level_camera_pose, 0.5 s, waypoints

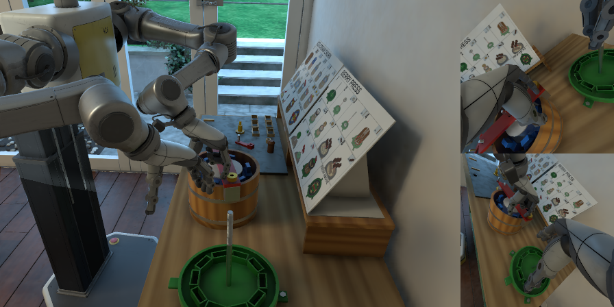R -101 406 541, 0 100 0, 78 0 63, 104, tips 9 -10 133, 25 112 135, 6 113 135, -11 113 131. L -41 472 719, 2 100 -3, -100 2 7, 33, tips 13 -15 134, 18 -81 135, 7 -47 80, -11 -44 71. Base. Camera 1463, 1 50 87, 100 -2 0
R475602385500600500578500563104t500500500i500500500m500500500r500500500 L490618430502600497400502507033t500500500i500500500m500500500r500500500 B500500500

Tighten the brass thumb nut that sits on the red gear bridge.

R475602386500600500578500563104 L497618431502600498400502506036i497493501m500500499r500500499 B500500501
